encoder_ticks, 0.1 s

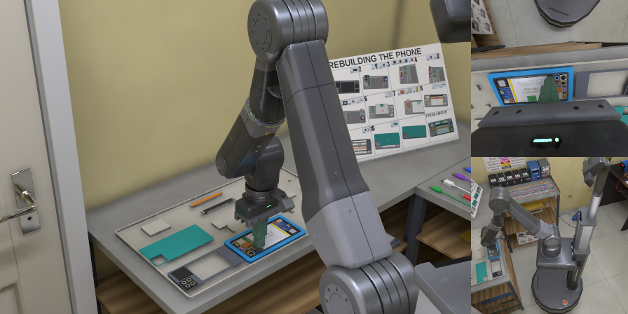R joints -10 44 101 0 35 -12, 495 12 29, 0 0 -100, -37 93 0, 0. Torso joints 503. Base. Camera -556 429 866, 83 -28 -48, -32 -95 1
1932,2551,3195,2048,2446,1916,0,503,0,0,2048

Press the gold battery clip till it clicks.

1932,2551,3194,2048,2446,1916,0,503,0,0,2048
